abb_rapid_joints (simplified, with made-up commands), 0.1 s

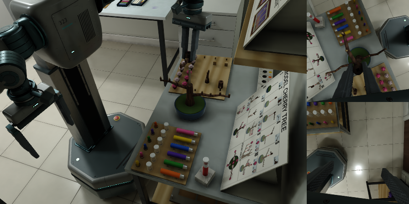R joints 99 80 -79 135 105 -103 57, 382 -400 288, 0 0 -100, 0 -100 0, 128. L joints 114 36 -105 107 113 -75 -26, 568 119 305, 0 -17 -99, -100 4 0, 23. Torso joints 687. Camera 950 -577 868, -46 54 -71, 82 55 -11
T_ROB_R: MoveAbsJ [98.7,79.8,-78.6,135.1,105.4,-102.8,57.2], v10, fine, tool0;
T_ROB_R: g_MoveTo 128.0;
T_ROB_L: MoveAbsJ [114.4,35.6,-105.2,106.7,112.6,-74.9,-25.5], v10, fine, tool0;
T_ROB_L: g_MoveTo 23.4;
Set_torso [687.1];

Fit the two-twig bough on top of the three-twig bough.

T_ROB_L: MoveAbsJ [113.9,35.7,-105.5,107.0,112.1,-74.5,-25.3], v20, fine, tool0;
T_ROB_L: g_MoveTo 0.4;
